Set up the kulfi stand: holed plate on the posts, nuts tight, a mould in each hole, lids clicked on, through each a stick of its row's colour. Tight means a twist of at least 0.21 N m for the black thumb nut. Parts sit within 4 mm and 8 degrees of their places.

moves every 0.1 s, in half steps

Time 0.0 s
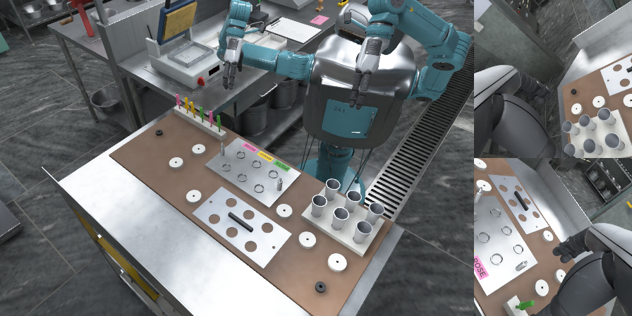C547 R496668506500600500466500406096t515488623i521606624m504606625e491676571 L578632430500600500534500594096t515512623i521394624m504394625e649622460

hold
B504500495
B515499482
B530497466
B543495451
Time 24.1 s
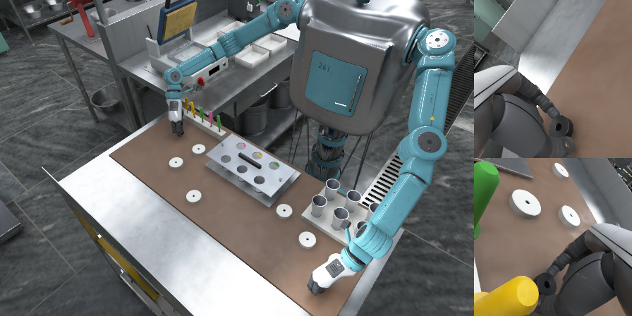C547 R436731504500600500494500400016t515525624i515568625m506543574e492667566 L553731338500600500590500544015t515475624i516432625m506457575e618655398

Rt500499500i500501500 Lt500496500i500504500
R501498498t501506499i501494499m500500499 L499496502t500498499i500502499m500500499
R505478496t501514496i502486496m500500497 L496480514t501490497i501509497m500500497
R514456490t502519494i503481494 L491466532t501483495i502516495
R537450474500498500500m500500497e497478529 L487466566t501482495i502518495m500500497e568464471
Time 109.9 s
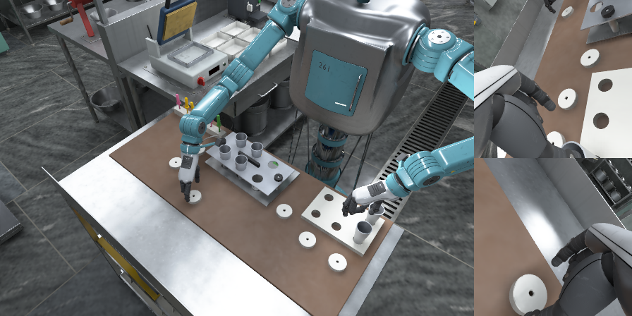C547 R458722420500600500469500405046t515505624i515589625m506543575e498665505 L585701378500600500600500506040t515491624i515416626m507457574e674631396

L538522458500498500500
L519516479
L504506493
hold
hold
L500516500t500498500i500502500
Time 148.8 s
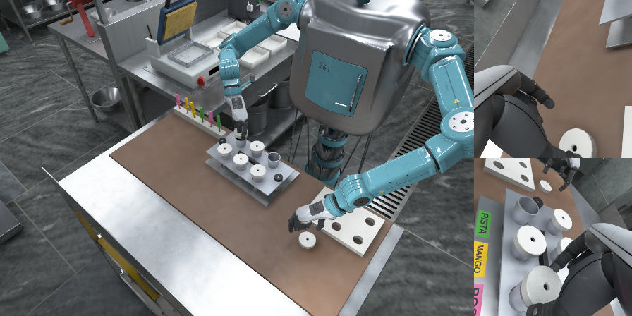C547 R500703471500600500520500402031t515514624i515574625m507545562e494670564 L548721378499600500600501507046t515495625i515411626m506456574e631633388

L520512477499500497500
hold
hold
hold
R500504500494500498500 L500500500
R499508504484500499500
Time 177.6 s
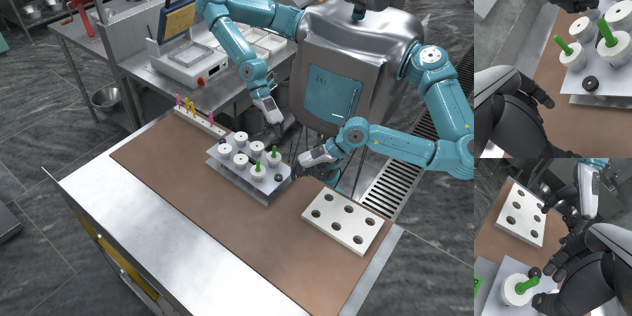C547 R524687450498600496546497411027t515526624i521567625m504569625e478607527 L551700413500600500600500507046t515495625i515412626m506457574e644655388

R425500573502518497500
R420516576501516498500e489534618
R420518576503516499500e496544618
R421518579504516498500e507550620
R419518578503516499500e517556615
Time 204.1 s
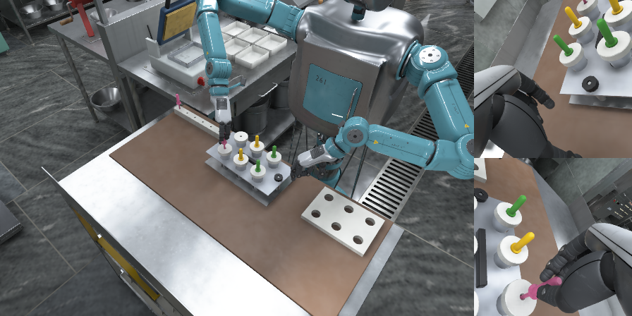C547 R486695456495600495507495400004t515538624i521556625m504557625e476608543 L551700413500600500600500507046t515495625i515412626m506457574e644655388

R500544500
R500532500
R499516502
hold
R500500500
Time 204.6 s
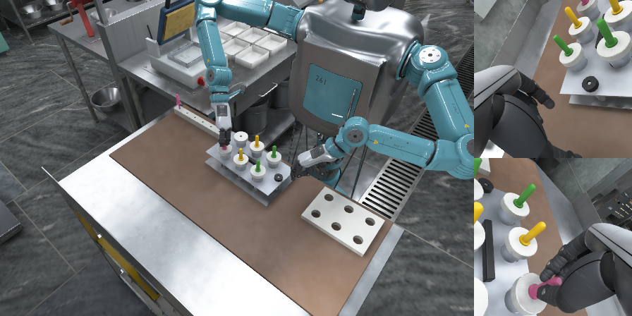C547 R486700456495600494507495400004t515538624i521556625m504557625e474614542 L551700413500600500600500507046t515495625i515412626m506457574e644655388

hold
Rt500504499i500498499
R500500500500502500500t500502500i500499500m500499500
Rt500499500i500501500m500501500
Rt500499500i500502500m500502500
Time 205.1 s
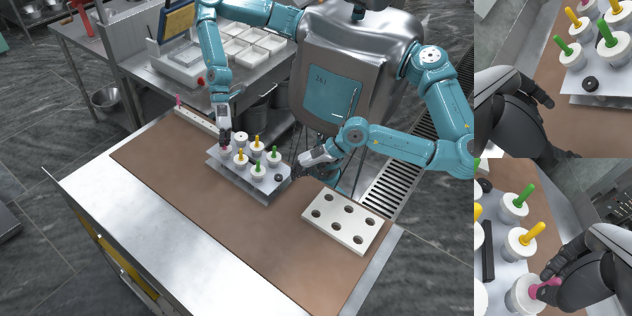C547 R486700456495600494506495400006t515536624i521557625m504558625e474615542 L551700413500600500600500507046t515495625i515412626m506457574e644655388

Rt500498500i500502500m500502500
Rt500498500i500503500m500503500
R500494500t500494500i500506500m500506500
R500470500t500491500i500508500m500509500
R498444503i500507500
R487434520
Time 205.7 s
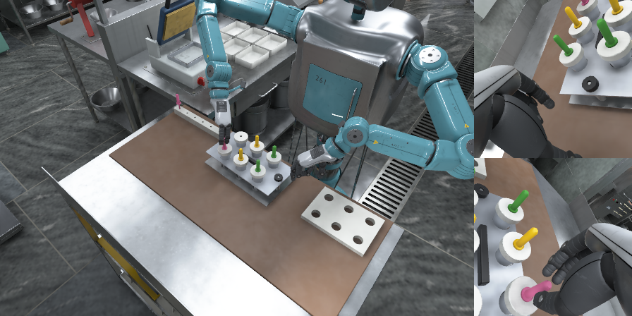C547 R486694456495600494506494400024t514528624i521566625m503567625e476609544 L551700413500600500600500507046t515495625i515412626m506457574e644655388

R471440543503498499500t501498500i500502501e523456552
R454468568e512504583
R445498586506496499500m501500500e503552608
R438514596506494499500t500499500e506578610
R437516595506494499500e515586604
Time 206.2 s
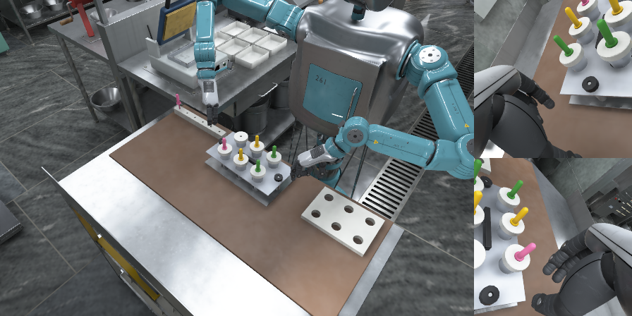C547 R474688475496600496509497400027t515526624i521568626m504569625e479613566 L551700413500600500600500506046t515495625i515412626m506457574e644655388

R439516594506496499500e522586587
R438514596506496499500e529588575
R436514596506496499500
R436516596506496499500
R437518598506496499500
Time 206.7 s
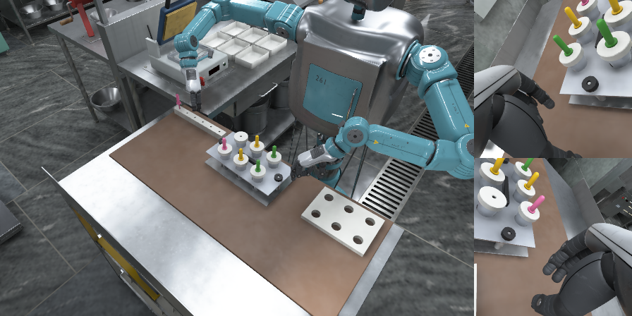C547 R458691500498600499513499401028t515525624i521568626m504569625e487639586 L551700413500600500600500506046t515495625i515412626m506457574e644655388

R437516598507496500500
R437516598507496500500e516528513
R434514598507496500500
R434514598508496498500
R438516593508496498500
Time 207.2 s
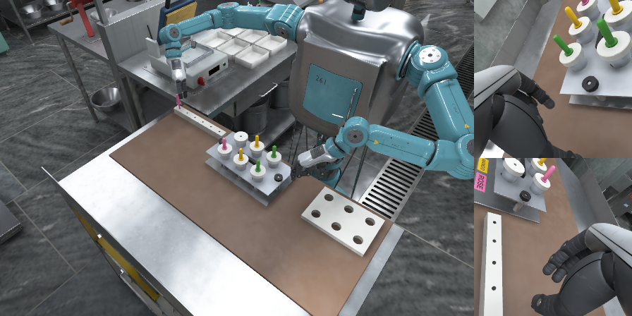C547 R441695525499600502518502402028t515525624i521568626m504569625e491648589 L551700413500600500600500507046t515495625i515412626m506457574e644655388

R451524573507496500500
R466528552
R481518528
hold
hold
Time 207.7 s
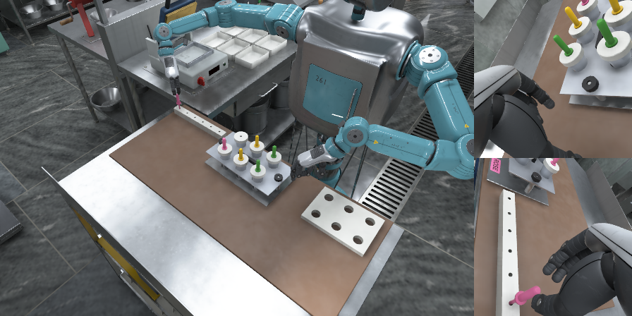C547 R434700537499600504520504402028t515525624i521568626m504569625e489645587 L551700413500600500600500507046t515495625i515412626m506457574e644655388

hold
R499516502t500502500i500496500m500497500
R501530503t500504500i500494500m500495500
R501536503t500504500i500493500m500495500e495492497
R499536502t500504500i500493499m500495500e496496495
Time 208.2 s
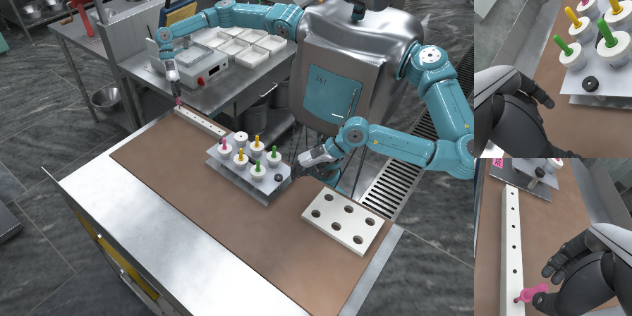C547 R434705537499600505519505402020t515529624i521563626m504564625e489644587 L551700413500600500600500507046t515495625i515412626m506457574e644655388

R499528502t500504500i500493499m500495500e496504495
R501518498500498500500i500494500m500495500e496510495
R500510500t500504500i500496500m500495500e499510497
Rt500504500i500495500m500495500
R500500500t500504500i500495500m500495500
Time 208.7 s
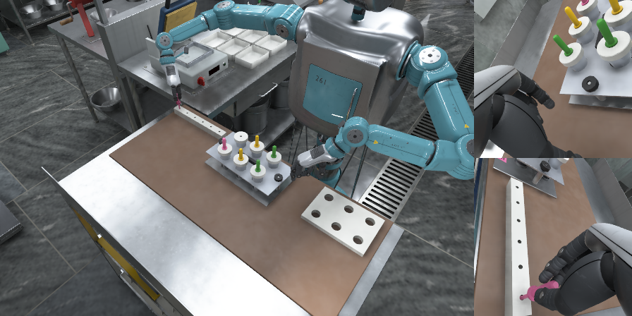C547 R434710537499600505520505402007t516534624i521554625m504557626e488646586 L551700413500600500600500507046t515495625i515412626m506457574e643655388

Rt499500500i500498500m500499500
Rt500504499i499498499m500499499
R500496500t500508497i499497498m500498498
R500474500500496500500
R500448500500492500500t500506499m500496499
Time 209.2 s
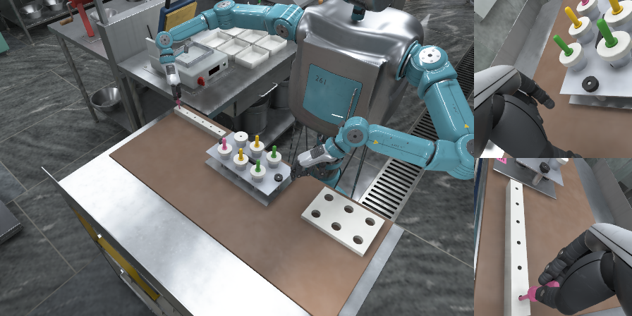C547 R434707537499600505521505402004t515536624i521552625m504556625e488645586 L551700413500600500600500507046t515495625i515412626m506457574e644655388

R503422495500488500500
R512408489498484499500t500505499
R528412473499480497500m500496498
R547428455499480497500t500506498i500497499
R563454438498480499500t500507498
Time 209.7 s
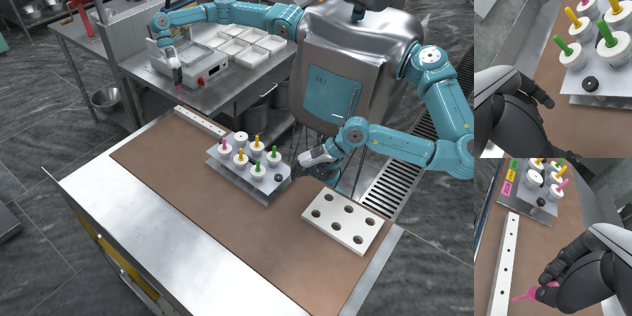C547 R439686531499600504536504407003t515535624i521552625m504556626e488642586 L551700413500600500600500507046t515495625i515412626m506457574e644655388

R573478431498482499500t500508498
R575490427499482497500i500497499m500495498
R576492426497484498500
R576494426497484498500
R576494426497484498500
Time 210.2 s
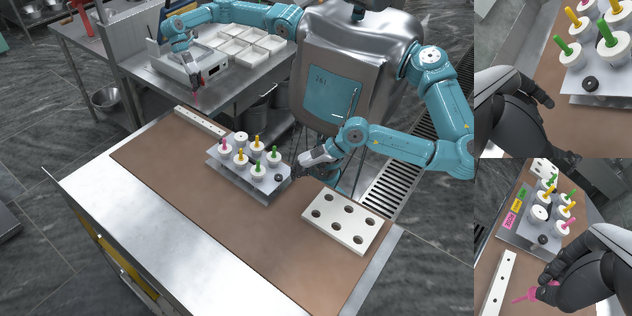C547 R459682512499600503550504414002t516537624i521551625m503556626e487639585 L551700413500600500600500507046t515495625i515412626m506457574e643655388

R576494426497484498500e482420476
R574494425497484498500e481416463
R574494425497484498500e478424447
R575496423497484498500e480432441
R577494424497484498500e481440432
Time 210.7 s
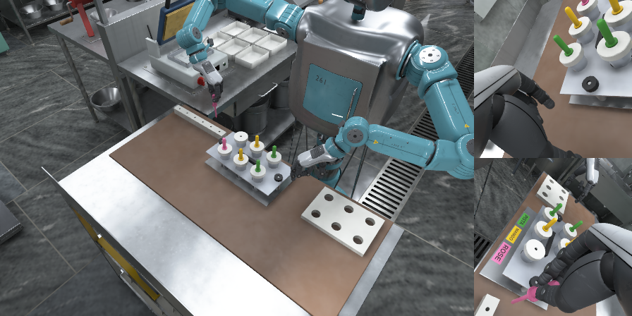C547 R479680492499600502563502422002t516537624i521551625m503556626e482618574 L551700413500600500600500507046t515495625i515412626m506457574e643655388

R576494426497484498500
R574494425497484498500
R571496427497484498500m501494497
R555508443497486498500
R537518462498490499500
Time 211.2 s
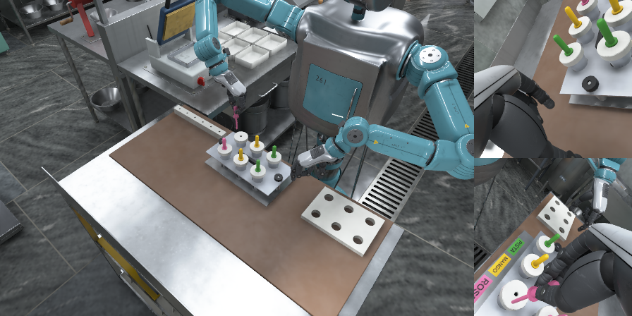C547 R498680474500600502574501433002t516537624i521551625m504556626e478607554 L551700413500600500600500507046t515495625i515412626m506457574e643655388

R518514481497494501500
R504506493
R500502500498500499500
R500500500
hold
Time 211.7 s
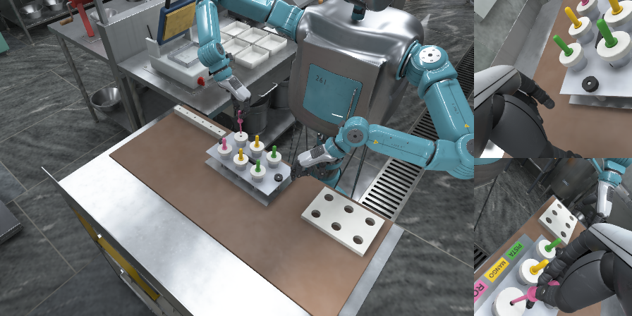C547 R500682472500600501576500435002t516537624i521550625m504556626e478607551 L551700413500600500600500506046t515495625i515412626m506457574e644655388

R502504501496500502500
R504508501492500504500
R504506501492500504500
R502504501
R502512501
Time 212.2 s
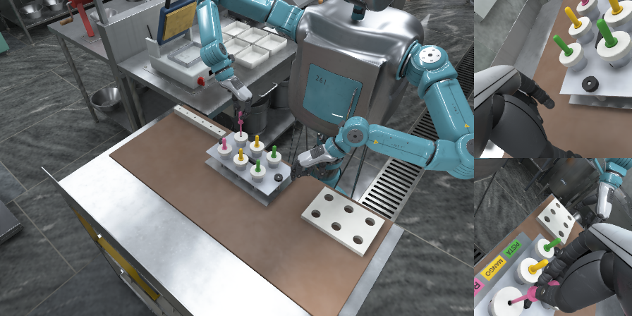C547 R501683472498600496576499435002t516537624i521550625m504556626e478607552 L551700413500600500600500507046t515495625i515412626m506457574e644655388

R500520500t498507498i500499500m501493497
hold
R499506502
hold
R500500500
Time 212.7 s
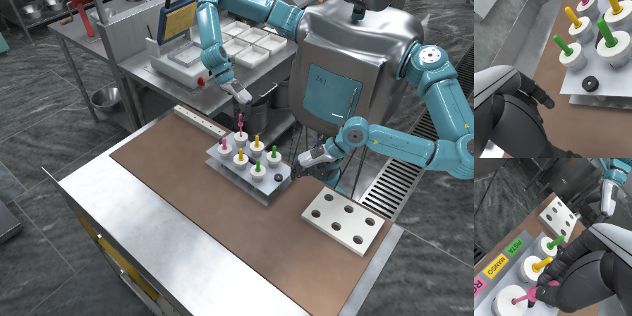C547 R501686472498600496576499435002t515536624i521550625m504556626e477608552 L551700413500600500600500507046t515495625i515412626m506457574e644655388

hold
hold
R500520500
R500542500
R500552500
R500552500
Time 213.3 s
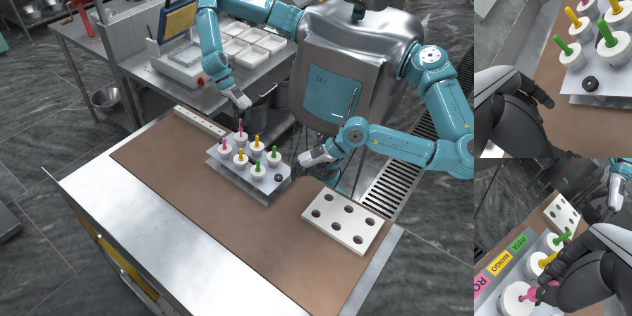C547 R501693472498600496576499435002t515536624i521550625m504556626e476611550 L551700413500600500600500507046t515495625i515412626m506457574e644655388

R500544500
R500532500
R500516500
hold
hold
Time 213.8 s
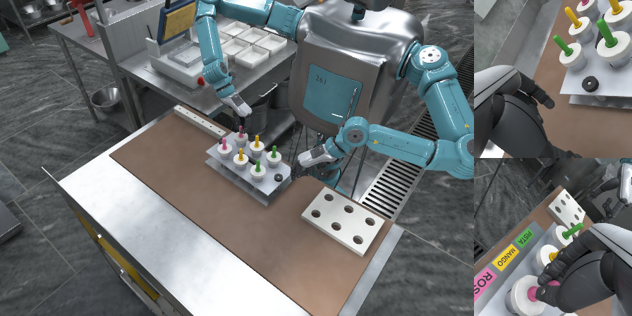C547 R501699472498600496576499435002t515536624i521550625m504556626e475614547 L551700413500600500600500507046t515495625i515412626m506457574e644655388

Rt500504499m500497499
R500500500500502500500t501500500i500499500m500499500
Rt500499500i500501500m500501500
Rt500498500i500502500m500502500
Rt499498500i500503500m500503500
R500496500t500497500i500504500m500503500
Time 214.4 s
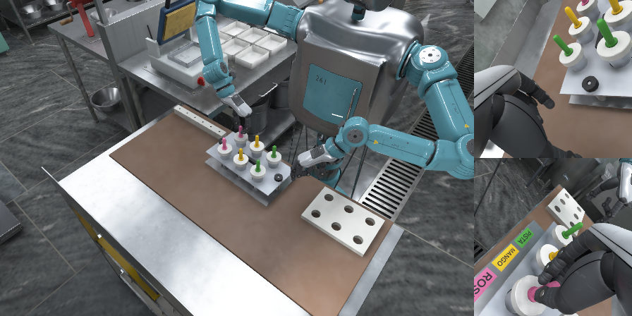C547 R501699472498600496575499434007t515534625i521552625m504559626e475614547 L551700413500600500600500507046t515495625i515412626m506457574e644655388

R500478500t500492500i500513500m500508499e505484503
R497460501501502498500t500491500i500515501m500509499
R486450510501506498500t500494500
R471450522501512498500i500506500
R451468537501520498500
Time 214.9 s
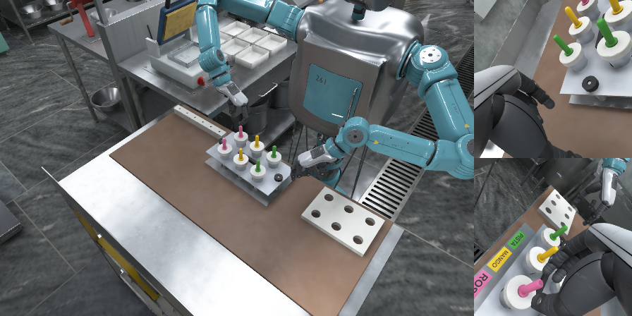C547 R497689475498600497571499429028t515525625i522568625m504568625e477610554 L551700413500600500600500506046t515495625i515412626m506457574e644654388

R436488549504528498500
R428500553504532498500
R431500550504530498500
R443500542504524498500e515518546
R460500531503518499500
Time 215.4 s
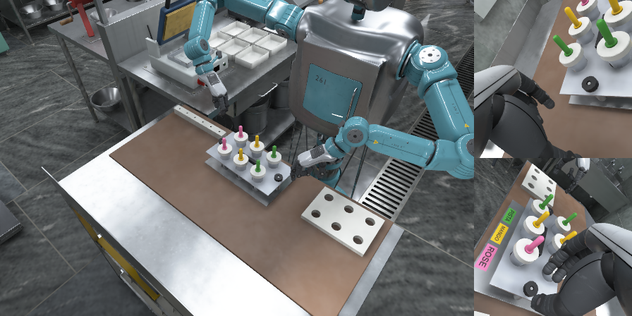C547 R480688488500600499551499414028t515525625i522568625m504568625e481617572 L551700413500600500600500506046t515495625i515412626m506457574e644655388

R477502516
hold
hold
hold
hold
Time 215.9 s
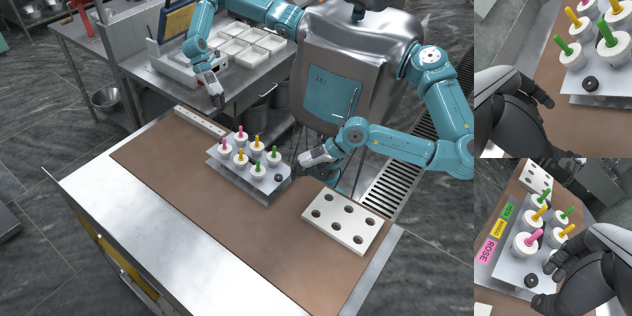C547 R478688489500600500549500413028t515525625i522568625m504569625e482618574 L551700413500600500600500507046t515495625i515412626m506457574e644655388

hold
hold
hold
hold
hold
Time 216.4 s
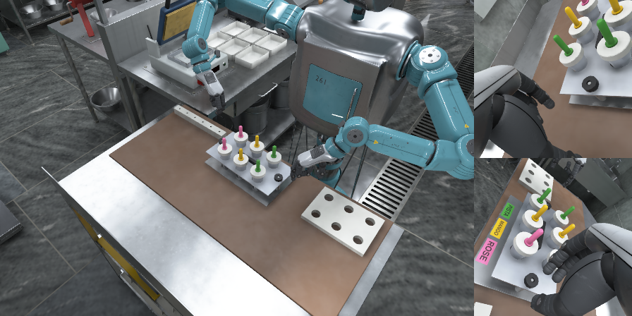C547 R478688489500600500549500413028t515525625i522568625m504568625e482618574 L551700413500600500600500507046t515495625i515412626m506457574e644655388

done
